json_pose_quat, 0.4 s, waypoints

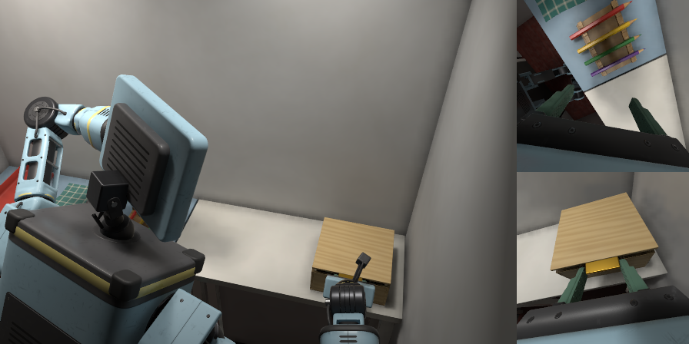R 459 -421 99, 73 23 -65, 30 -96 -1, 60. L 373 129 163, 0 0 -100, 93 -37 0, 100. Base. Camera -281 -633 1072, 65 42 -64, 54 -84 -1
{"right": {"position": [0.459, -0.421, 0.099], "rotation": [0.065, -0.897, -0.135, -0.415], "gripper": 0.060}, "left": {"position": [0.373, 0.129, 0.163], "rotation": [0.001, -0.827, -0.562, 0.000], "gripper": 0.100}, "base": [0.000, 0.000, 0.000]}

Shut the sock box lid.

{"right": {"position": [0.458, -0.421, 0.089], "rotation": [0.068, -0.898, -0.134, -0.413], "gripper": 0.057}}
